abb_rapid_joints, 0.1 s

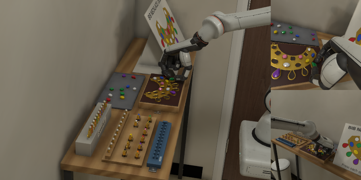R joints 15 -25 135 -12 37 10, 483 -79 886, 8 15 -99, 87 -49 0, 6, tips 24 47 154, 25 86 157, 10 62 97, -14 58 88, -30 57 79. Torso joints 319. Base. Camera 338 1573 1685, 16 -87 -46, -98 -19 4
MoveAbsJ [14.5,-24.8,135.2,-11.7,36.8,9.8], vmax, fine, tool0;
g_MoveTo 6.1;
Set_thumb [24.4,46.5,154.3];
Set_index [25.1,85.8,156.7];
Set_middle [9.5,62.1,97.5];
Set_ring [-13.7,58.0,87.9];
Set_little [-30.5,56.8,79.0];
Set_torso [318.7];
Set_base [0.0,0.0,0.0];

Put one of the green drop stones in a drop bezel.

g_MoveTo 7.1;
Set_thumb [24.4,46.6,154.3];
Set_index [24.8,87.0,156.8];
Set_middle [8.5,62.1,100.5];
Set_ring [-13.7,58.0,90.9];
Set_little [-30.2,57.5,81.8];
Set_base [-0.1,0.0,0.0];
